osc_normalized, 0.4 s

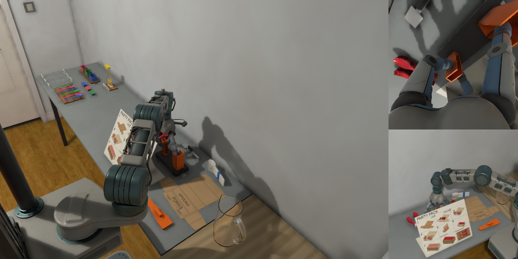R 575 292 93, -3 1 -100, -100 1 3, 11, tips 0 -14 157, 110 0 150, 0 17 157, -97 0 155. Base. Camera -14 -651 1012, 51 62 -60, 79 -62 4

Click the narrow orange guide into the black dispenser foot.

[0.000, 0.000, 0.000, 0.000, 0.000, 0.000, -0.67, 0.000, -0.535, 0.092, -0.088, 0.000, 0.039, 0.000, 0.623, 0.115, 0.018, 0.000, 0.013, 0.000, 0.000, 0.000]
